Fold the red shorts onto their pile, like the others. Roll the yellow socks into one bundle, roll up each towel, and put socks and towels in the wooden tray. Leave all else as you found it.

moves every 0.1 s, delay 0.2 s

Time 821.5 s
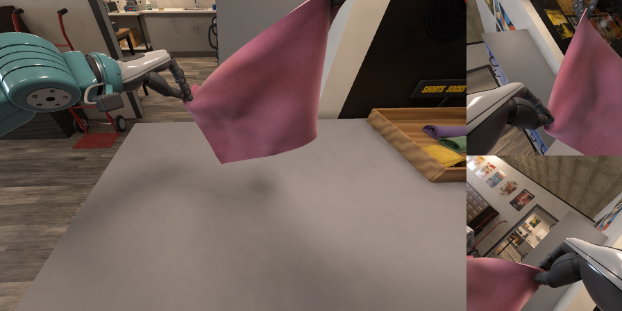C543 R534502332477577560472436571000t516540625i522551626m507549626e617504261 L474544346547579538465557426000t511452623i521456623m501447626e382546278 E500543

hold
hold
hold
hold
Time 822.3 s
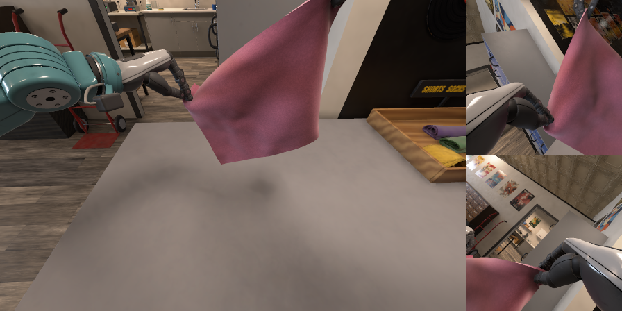C543 R534502332477577560472436571000t516540625i522551626m507549626e617504261 L474544346547579538465557426000t511452623i521456623m501447626e382546278 E500543

hold
hold
hold
hold
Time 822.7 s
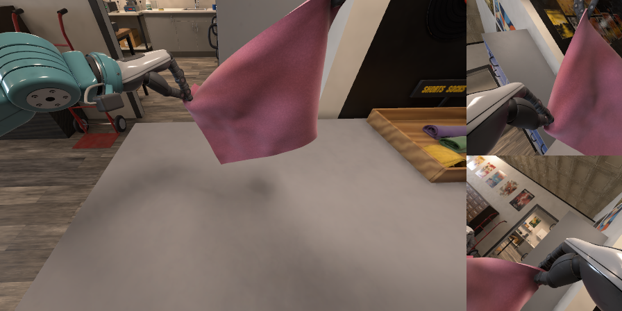C543 R534502332477577560472436571000t516540625i522551626m507549626e617504261 L474544346547579538465557426000t511452623i521456623m501447626e382546278 E500543

hold
hold
hold
hold
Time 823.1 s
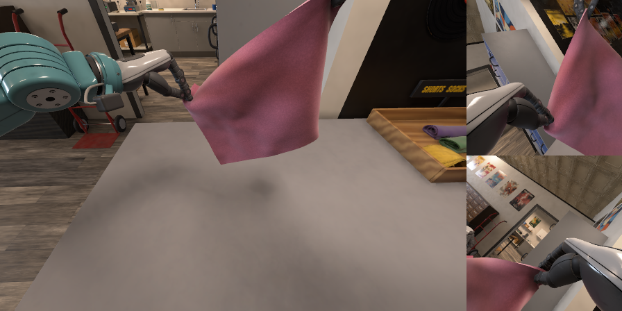C543 R534502332477577560472436571000t516540625i522551626m507549626e617504261 L474544346547579538465557426000t511452623i521456623m501447626e382546278 E500543

hold
hold
hold
hold
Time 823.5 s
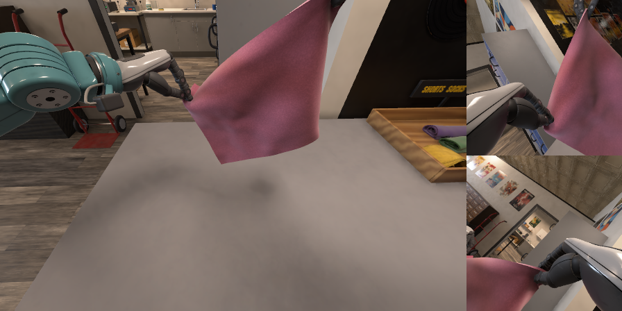C543 R534502332477577560472436571000t516540625i522551626m507549626e617504261 L474544346547579538465557426000t511452623i521456623m501447626e382546278 E500543

hold
hold
R500500503499497500500 L501502498500501501500
R499500506499494500500 L502505495
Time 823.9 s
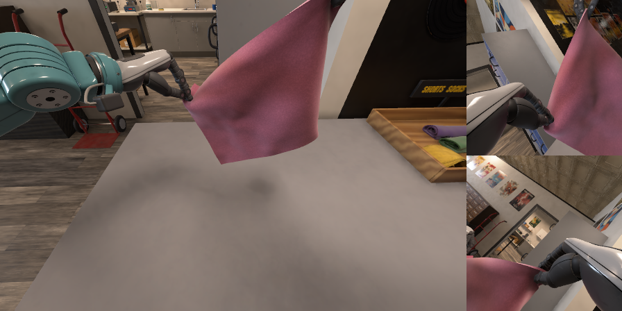C543 R534502332477577560472436571000t516540625i522551626m507549626e617504261 L474544346547579538465557426000t511452623i521456623m501447626e382546278 E500543

R498499509499491500500 L504508493499502502500
R497499511500489500500 L506509491498503503500
R497499513500488500500 L508510490498503503500
R498499513499487500500 L509510489499503503500
